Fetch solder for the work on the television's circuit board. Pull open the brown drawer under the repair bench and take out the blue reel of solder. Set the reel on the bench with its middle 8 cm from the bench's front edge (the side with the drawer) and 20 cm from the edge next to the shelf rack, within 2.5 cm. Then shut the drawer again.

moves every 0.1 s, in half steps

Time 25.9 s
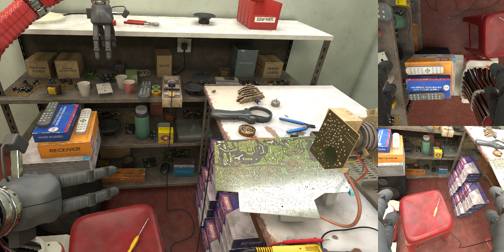C532 R454585334515554583598481495126t518426647i518574647m482574647r482426647e403618257 L430569484500600500512500401126t518574647i518426647m482426647r482574647e359537515

R498498501 L497498499
R504502507498502497500t500504500i500496500m500496500r500504500
R514510515496502493500t500507500i500493500m500493500r500507500
R529522532490504487500t500510500i500490500m500490500r500510500 L500496500
R547536551485510479500t500510500i500490500m500490500r500510500
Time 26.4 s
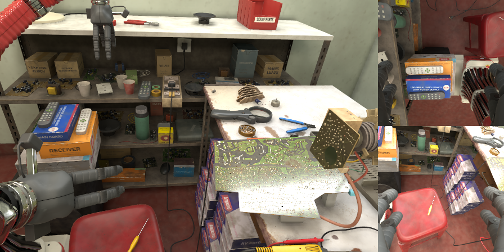C532 R458589339521557580596474494114t518435647i518565647m482565647r482435647e405618259 L430569484500600500512500401126t518574647i518426647m482426647r482574647e359537515

R557546564482512474500t500509500i500490500m500490500r500510500
R562552568481512472500t500507500i500489500m500489500r500511500
R565552568481512472500t500505500i500489500m500489500r500511500
R567554572480514470500t500505500i500489500m500489500r500511500
R566554570480514470500t500506500i500489500m500489500r500511500
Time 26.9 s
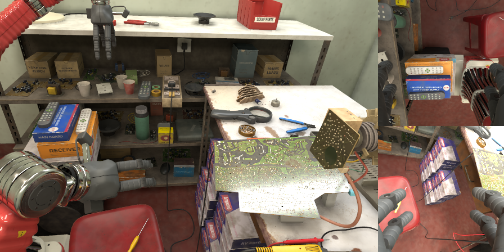C532 R476603357543562566586450491087t518446647i518549647m482549647r482451647e412621269 L430569484500600500512500401126t518574647i518426647m482426647r482574647e359537515

R566554570480514470500t500507500i500489500m500489500r500511500
R566554570480514470500t500508500i500489500m500489500r500511500
R567554572480514467500t500509500i500489500m500489500r500511500
R567554572481512469500t500509500i500488500m500488500r500512500
R566556570480512470500t500509500i500488500m500488500r500512500
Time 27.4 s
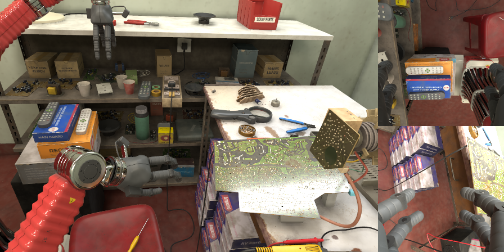C532 R494618375565557550569428493058t518459647i518533647m482533647r482468647e417627286 L430569484500600500512500401126t518574647i518426647m482426647r482574647e359537515

R566554570480514470500t500509500i500495500m500495500r500506500
R566554570480514470500t500510500i500495500m500495500r500505500
R567556572480514470500t500510500
R566556570480514470500t500504499i500493498m500493498r500507498
R566556570480512470500t500511496i500482494m500482494r500518494
